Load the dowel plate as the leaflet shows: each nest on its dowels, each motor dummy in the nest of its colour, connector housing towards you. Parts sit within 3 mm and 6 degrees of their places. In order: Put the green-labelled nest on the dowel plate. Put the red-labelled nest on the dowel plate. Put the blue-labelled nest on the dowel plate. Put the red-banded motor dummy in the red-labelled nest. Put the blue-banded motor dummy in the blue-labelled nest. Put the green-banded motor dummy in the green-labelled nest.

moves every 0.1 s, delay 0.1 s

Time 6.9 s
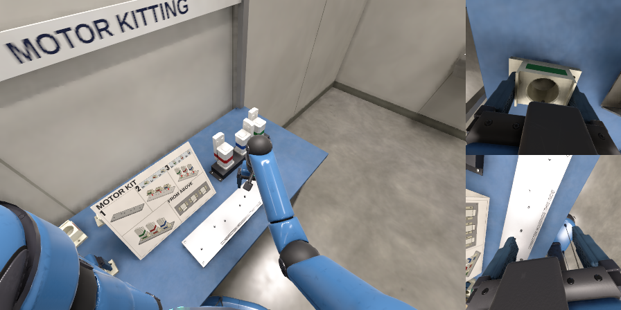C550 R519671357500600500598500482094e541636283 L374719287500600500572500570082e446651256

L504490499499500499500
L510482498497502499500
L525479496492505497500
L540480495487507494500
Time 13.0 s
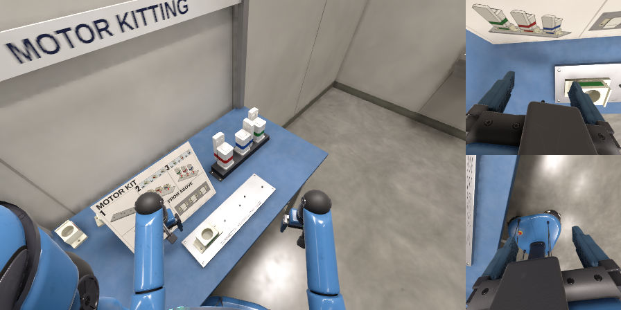C550 R562690314499600501598501483094e556651237 L430694317498600495587504549094e452651244

R513502473 L450491488499511502500
R506501485 L451492487499511503500
R502500495 L451492487500512503500
L451492487501514502500
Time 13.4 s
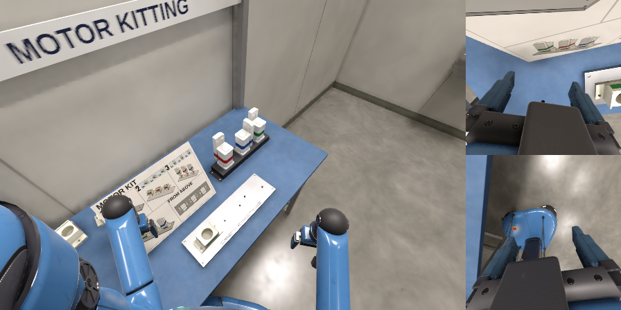C550 R566690307500600501598500483094e555651230 L409690311495600495594506533094e454651249

L450492488501515501500
L449493491501516501500
L449494494500516500500
L449495498500516500500
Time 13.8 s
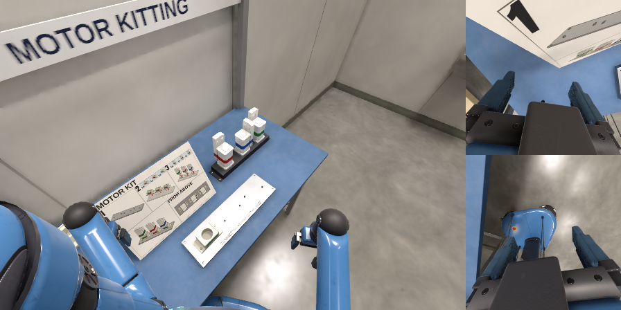C550 R566690307500600500598500483094e555651230 L389687306495600498599506512094e447651256

L449496503500516500500
L449498508499516500500
L450499513498516500500
L452500516497516500500
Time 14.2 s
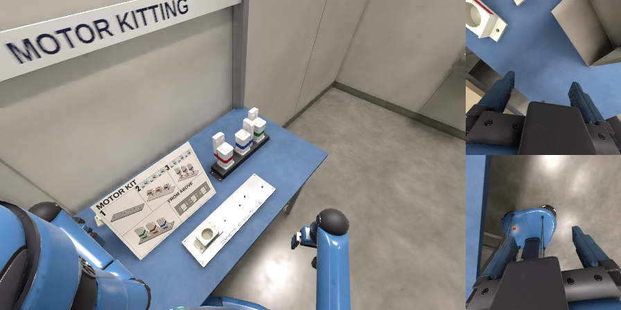C550 R566690307500600500598500483094e555651230 L367686308496600499599504488094e431648267

L453500519497515500500
L453500521497515500500
L454501522497515500500
L456501522497514500500
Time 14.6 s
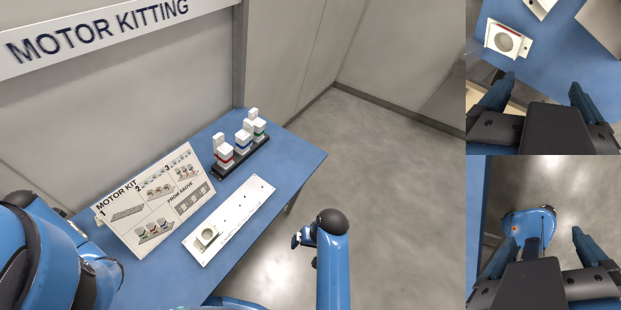C550 R566690307500600500598500483094e555651230 L346686316496600495593501465094e412640278

L460500521497513501500
L466499518498511501500
L474499514499509501500
L486500508499505501500
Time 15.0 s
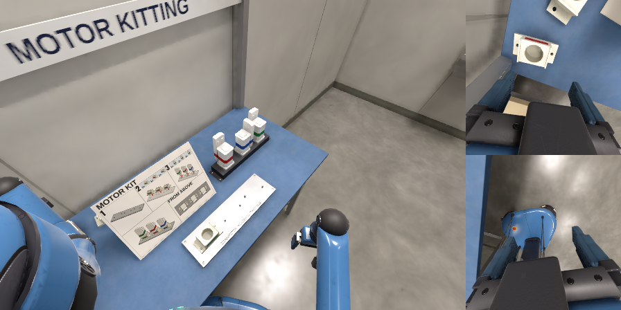C550 R566690307500600500598500483094e555651230 L330687324496600492585499448094e399628287

L496500503
hold
L500499500
R500500500
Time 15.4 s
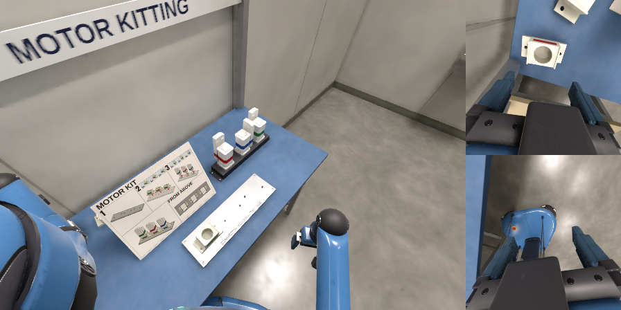C550 R566690307500600500598500483094e555651230 L327687326495599491584499446094e398627288

R500504500e500505501 L500504500e500505500
R500512500e500512501 L500512500e500513500
R500519500e500519500 L500520500e500519500
R500524500e500521500 L500524500e500521500
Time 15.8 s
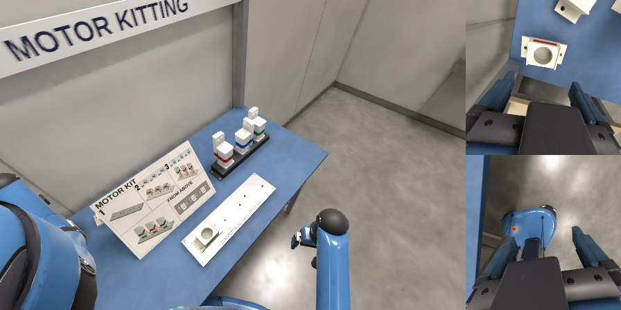C550 R566691307500600500598500483094e555651230 L328687326495599491584500446094e398627288

R500526500e500521499 L500525500e500521500
R500523500e500520500 L500522500e500520500
R500519500e500520500 L500519500e500520500
R500518500e500520501 L500519500e500520500
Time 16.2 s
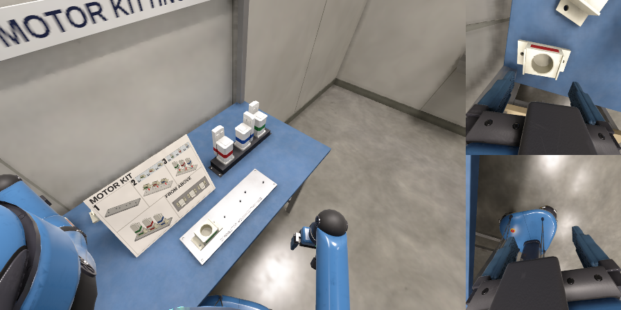C550 R566692307500600500598500483094e555651229 L327689325495599491584500446094e398627287

R500516500e500520501 L500516500e500520500
R500509500e500516502 L500509500e500516500
L500502500
hold
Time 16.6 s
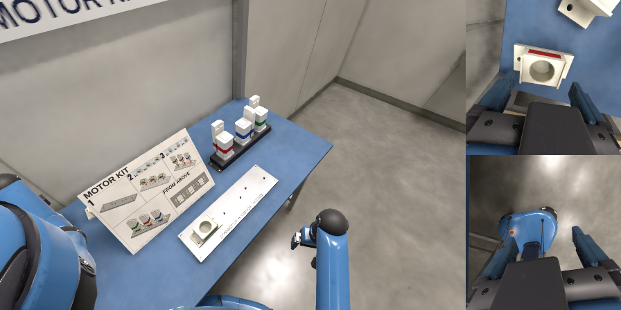C550 R566690307500600500598500483094e555651230 L327687326495599491584500446094e398627287

hold
hold
L500501500
L499508502
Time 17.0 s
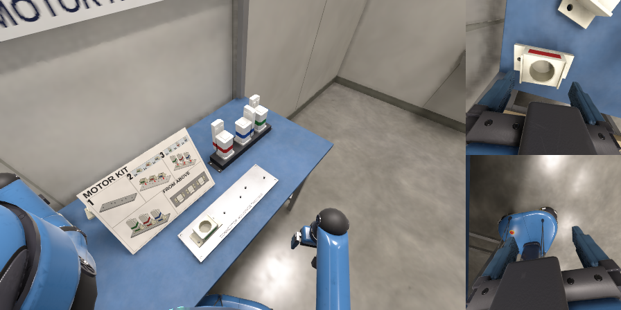C550 R566690307500600500598500483094e555651230 L327687326495599491584500446094e398627288

L499516503
L499520503501501501500
L499521502
L500518500500500500500
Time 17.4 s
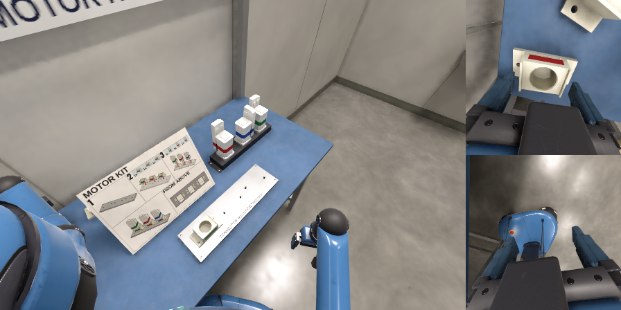C550 R566690307500600500598500483094e555651230 L327695327494599492583500445094e397626288

L500513500500500500464
L500507500
hold
hold
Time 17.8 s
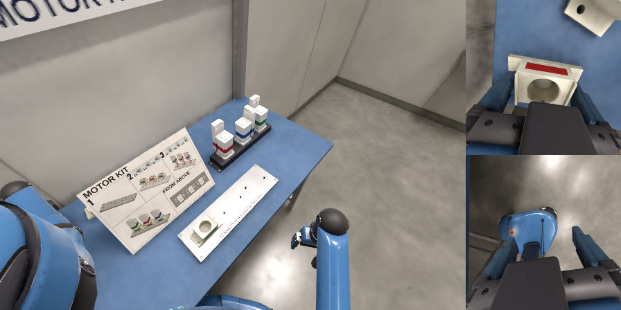C550 R566690307500600500598500483094e555651230 L327699327494599492583500445092e396625289

hold
hold
L501498499
L503490498500499501500
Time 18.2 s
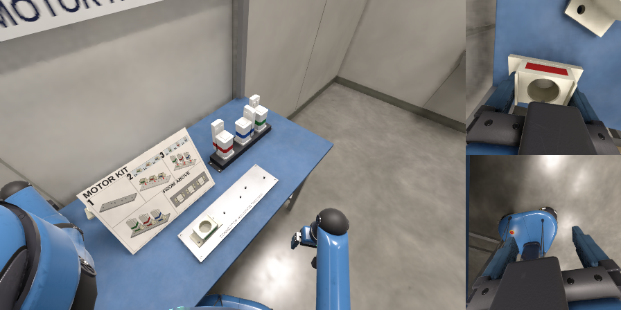C550 R566690307500600500598500483094e555651230 L327699327494599492583500445082e397626289

L507481496501498501500
L516478491501496503500
L523477485501495505500
L529476482502494506500
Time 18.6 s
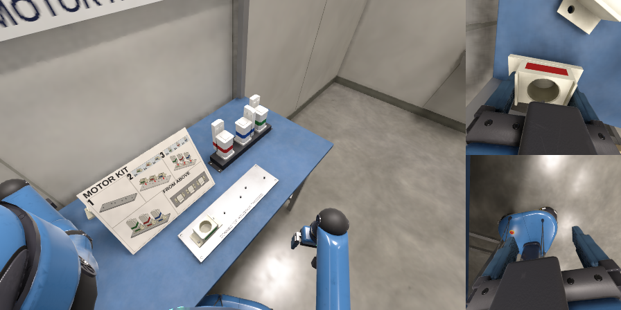C550 R566690307500600500598500483094e556651230 L332691324490599493586505449082e407635283

L534474480503492508500
L537472478503491509500
L537471477503492509500
L537471478503492509500
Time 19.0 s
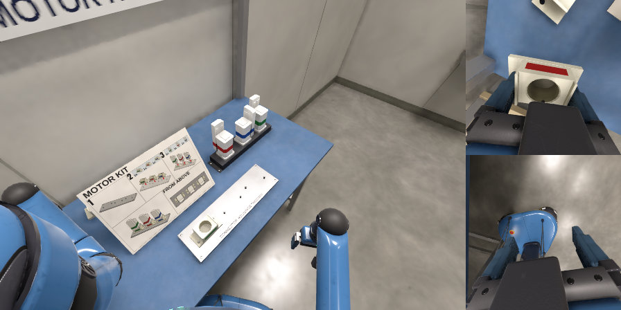C550 R566690307500600500598500483094e555651230 L347679315478597496590519460082e425646272

L538471479503491509500
L538472480504490510500
L539472482504490511500
L541472485504490511500
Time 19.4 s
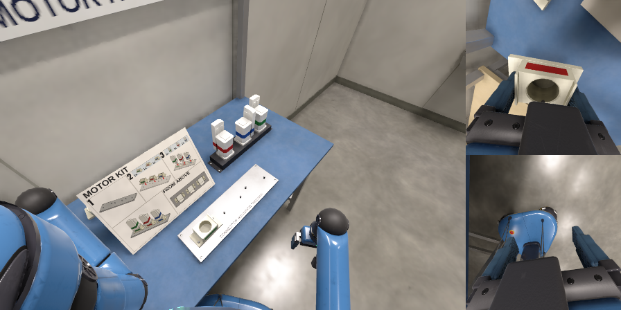C550 R566690307500600500598500483094e555651230 L366664305461592497590537476082e441651262

L543473490506489512500
L545477496508488512500
L546482505510487511500
L546489514513487508500
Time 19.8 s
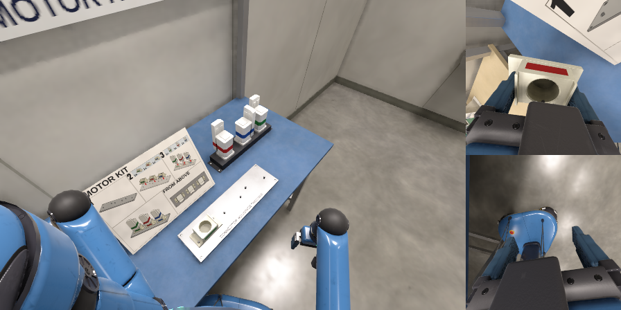C550 R566690307500600500598500483094e555651230 L384655303447585499585553494082e453651249

L547498521515489504500
L547506525516491500500
L548511526517493494500
L550514525517495489500
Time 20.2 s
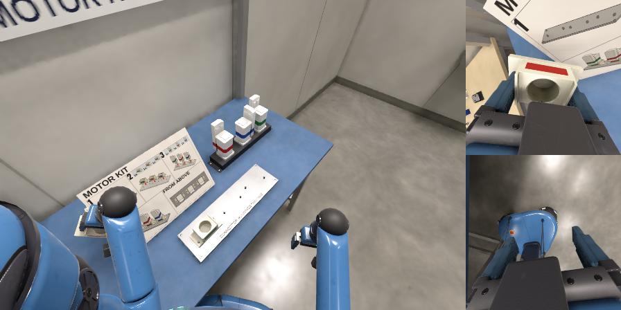C550 R566690307500600500598500483094e555651230 L405654312443581508581555520082e452650241

L552514524516495485500
L552514523514495482500
L553513524511496481500
L553511524509495481500
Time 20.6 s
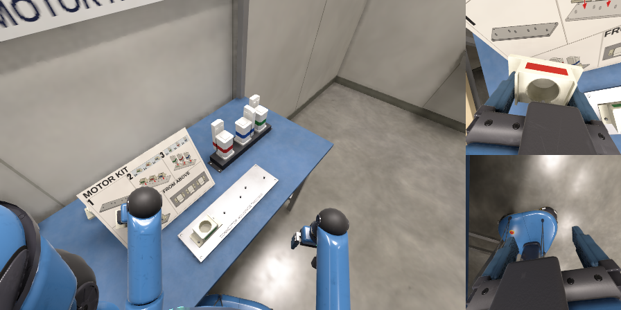C550 R566690307500600500598500483094e555651230 L427660323461589524588529537082e449650241

L553510525507494481500
L552509525505494482500
L552508525503494483500
L552508525501493484500
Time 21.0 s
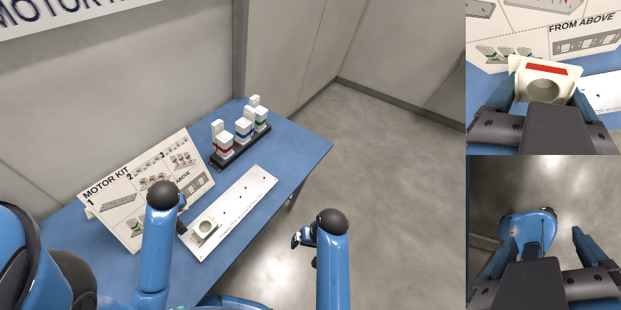C550 R566690307500600500598500483094e555651230 L453665335485594530588498548082e449651250

L551508526498492485500
L551509525496493486500
L550511524494493487500
L548516522492492490500
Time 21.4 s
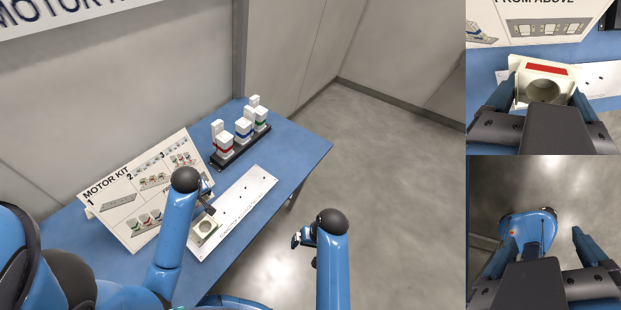C550 R566690307500600500598500483094e555651230 L472669344500597525581485557082e453651265

L547522518488492492500
L543527513486492494500
L536531508486493497500
L528531504487495499500
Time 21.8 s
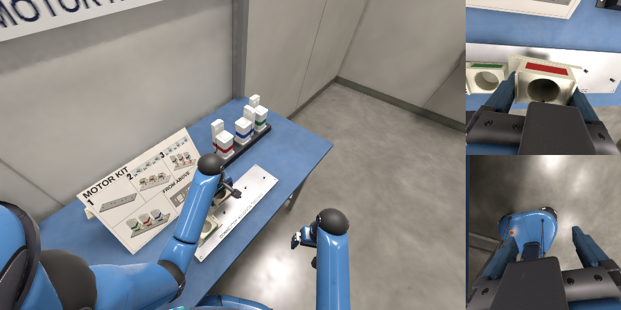C550 R566690307500600500598500483094e555651230 L491679351507599507572489569082e460647278

L521525502489496500500
L514517500493497500500
L506507500497498500500
hold
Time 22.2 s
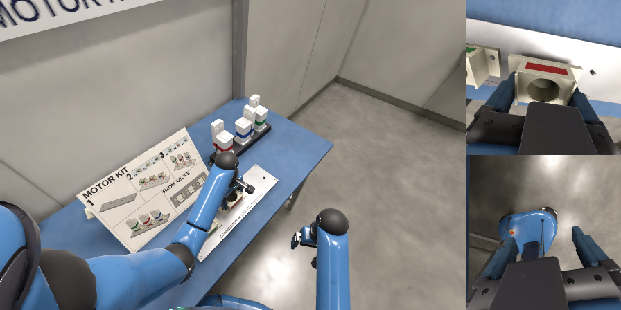C550 R566690307500600500598500483094e555651230 L499690352507600493568500574082e463645284

L500499500
hold
L501501499
L502503499500501500500
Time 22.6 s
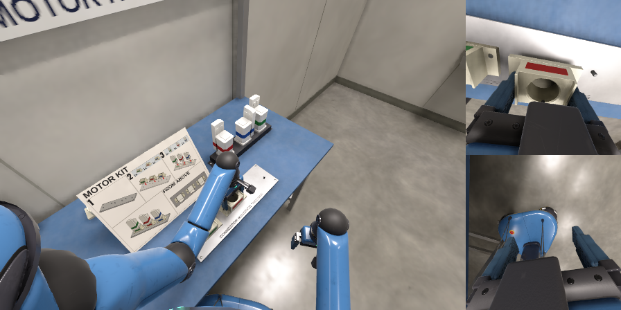C550 R566690307500600500598500483094e555651230 L500690352508599493567500574082e463645284

L501504499
L500504499
L500505499
L500505500
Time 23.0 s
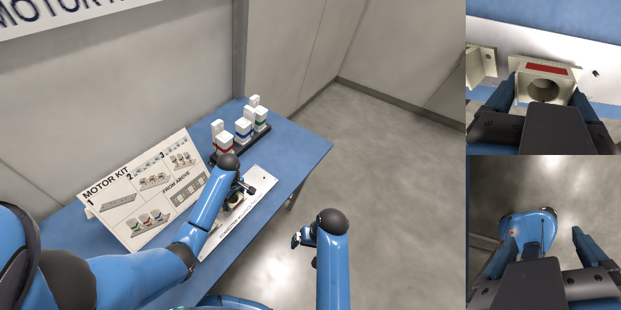C550 R566690307500600500598500483094e555651230 L500692352507599493568500573082e463645284

L500504500
L500504500
L500505500
L500505499
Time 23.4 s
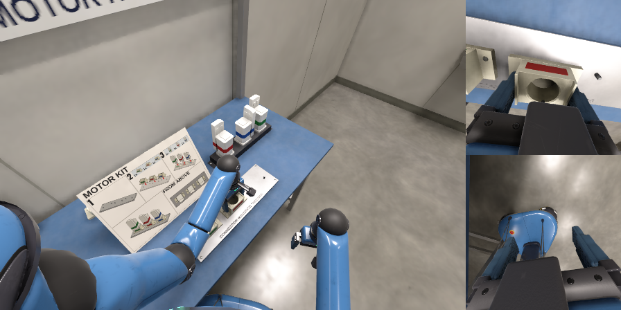C550 R566690307500600500598500483094e555651230 L500694352507599493568500573082e463646283

L500504499
hold
hold
L500499500
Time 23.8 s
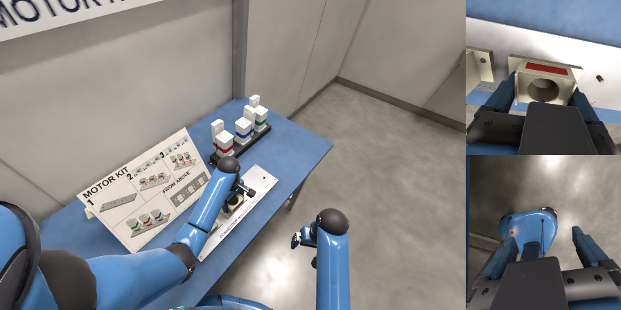C550 R566690307500600500598500483094e555651230 L500695352507599493568500573082e463645283

hold
hold
hold
L500500500500500500512
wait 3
L500495499
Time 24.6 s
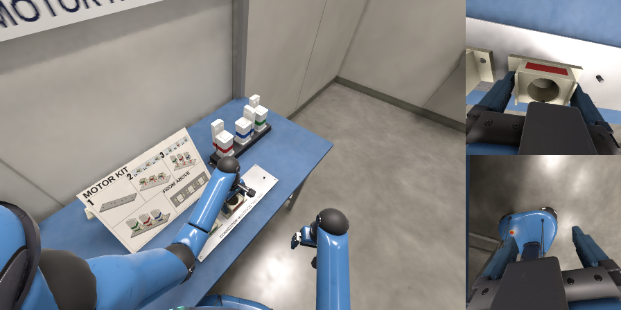C550 R566690307500600500598500483094e555651230 L500695352507599493568500573094e463646283

L500482499
L497471501501499499500
L487466505504496496500
L476466508507492493488
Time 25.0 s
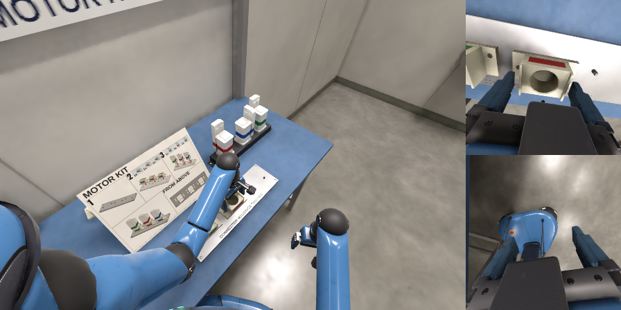C550 R566690307500600500598500483094e555651230 L499686352509599495567498574094e462646283

L466468511509489491500
L461470512510488490500
L459471512509488491500
L459470512509488492500
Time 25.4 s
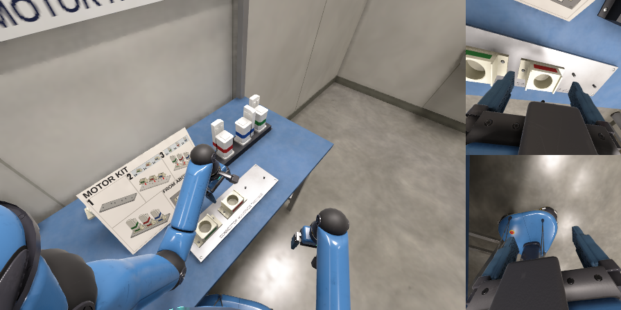C550 R566690307500600500598500483094e555651230 L484672357522597512552478582090e454648279

L459469511509488492500
L460470510508488491500
L460470510507489491500
L459469510507489492500
